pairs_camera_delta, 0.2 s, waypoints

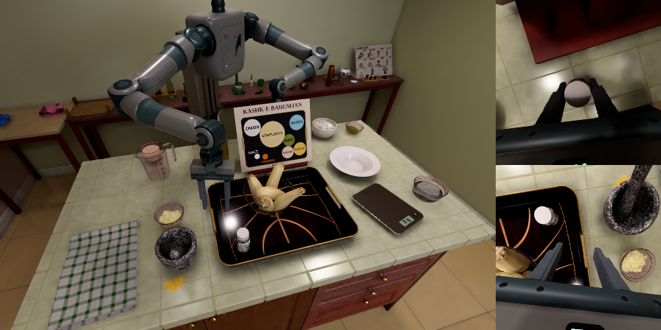R -106 135 808, 0 85 52, -100 -3 5, 64. L 161 -164 1325, 4 90 43, -100 7 -6, 47. Base. Camera 777, -1 -76 -65

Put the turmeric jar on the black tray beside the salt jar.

R: position x=+0 y=+0 z=+0 | L: position x=+1 y=-5 z=-5 rotation rx=+0.0 ry=+0.0 rz=-0.1 grip=-10 | base forward=+0 left=+0 turn_left=+0.0
